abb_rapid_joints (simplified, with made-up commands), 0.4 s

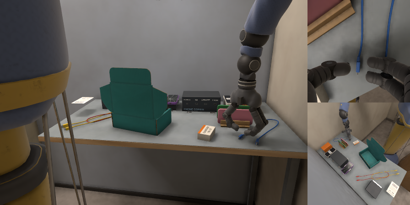R joints 69 119 -122 110 -39 -6 -127, 96 -808 26, 0 1 -100, -93 -38 0, 28, tips 0 -26 158, 15 24 160, -15 24 160. Torso joints 847. Base. Camera -478 -249 400, 90 -31 -31, -34 -94 -5
MoveAbsJ [69.2,118.9,-121.8,110.2,-39.5,-5.8,-126.5], v10, fine, tool0;
g_MoveTo 27.6;
Set_thumb [0.0,-26.2,158.1];
Set_index [15.2,23.8,160.0];
Set_middle [-15.2,24.0,159.9];
Set_torso [846.6];
Set_base [0.0,0.0,0.0];

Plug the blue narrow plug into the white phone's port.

MoveAbsJ [68.8,116.3,-120.8,110.5,-43.6,-9.4,-121.6], v30, fine, tool0;
g_MoveTo 18.1;
Set_thumb [0.0,-21.2,158.1];
Set_index [15.2,19.1,160.0];
Set_middle [-15.2,19.1,159.9];
